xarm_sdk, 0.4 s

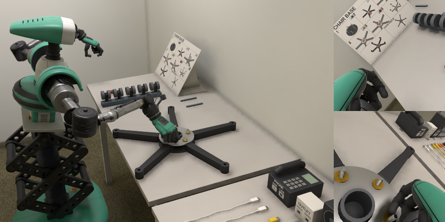R 501 -427 37, 10 6 -99, 51 -86 0, 9, tips 17 30 107, 18 63 108, 6 45 64, -10 42 57, -22 41 52. L 356 462 182, 1 1 -100, -97 26 -1, 21, tips 17 -22 107, 17 -72 108, 7 -44 75, -9 -40 66, -22 -39 60. Base. Camera -22 -1784 954, 31 83 -46, 93 -37 -3
right.set_servo_cartesian([501.1, -427.3, 37.3, 179.8, -6.8, 30.5])
right.set_gripper_position(77)
right.move_thumb(17.2, 29.9, 106.8)
right.move_index(17.7, 62.6, 108.3)
right.move_middle(6.2, 44.6, 64.4)
right.move_ring(-10.2, 42.3, 57.0)
right.move_little(-21.6, 41.1, 52.0)
left.set_servo_cartesian([356.1, 462.2, 182.3, -179.4, 0.7, -104.9])
left.set_gripper_position(186)
left.move_thumb(17.0, -21.8, 106.8)
left.move_index(16.9, -71.6, 107.9)
left.move_middle(6.6, -44.0, 74.8)
left.move_ring(-9.5, -40.3, 65.7)
left.move_little(-21.6, -39.1, 59.8)
base.move(0.0, 0.0, 0.0)

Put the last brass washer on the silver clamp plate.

right.set_servo_cartesian([501.3, -427.4, 37.6, 179.8, -6.8, 30.5])
right.set_gripper_position(91)
right.move_thumb(17.1, 28.9, 106.8)
right.move_index(17.7, 63.7, 108.3)
right.move_ring(-10.5, 41.7, 57.6)
right.move_little(-20.9, 40.2, 52.8)
left.set_servo_cartesian([356.1, 462.4, 182.1, -179.4, 0.7, -104.9])
left.move_thumb(16.5, -22.4, 107.2)
left.move_index(16.7, -71.0, 107.7)
left.move_middle(6.0, -43.7, 74.5)
left.move_ring(-9.5, -39.6, 65.4)
left.move_little(-21.3, -39.2, 59.2)
base.move(0.0, 0.2, 0.0)
